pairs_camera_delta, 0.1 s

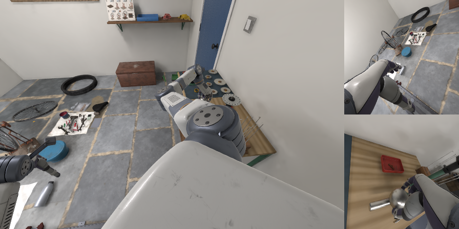R 236 -113 845, 0 66 75, 82 43 -37, 38, tips 16 11 124, 14 82 125, 6 45 63, -10 42 56, -22 41 51. L -526 227 491, 0 66 75, 88 36 -32, 96, tips 15 12 123, 21 -106 124, 4 -106 125, -13 -107 122, -28 -104 102. Base. Head -61 49. Camera 662, 0 -66 -75

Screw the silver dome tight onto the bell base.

R: position x=+0 y=+0 z=+0 rotation rx=+0.3 ry=-17.3 rz=-19.7 grip=+4 thumb thumb_x=+0 thumb_y=-2 thumb_z=+0 index index_x=+0 index_y=+3 index_z=+0 middle middle_x=+0 middle_y=+0 middle_z=+1 ring ring_x=+0 ring_y=+0 ring_z=+0 little little_x=+1 little_y=+0 little_z=+0 | L: position x=+0 y=+0 z=+0 | base forward=+0 left=+0 turn_left=+0.0 | head pan=+0.1 tilt=+0.0
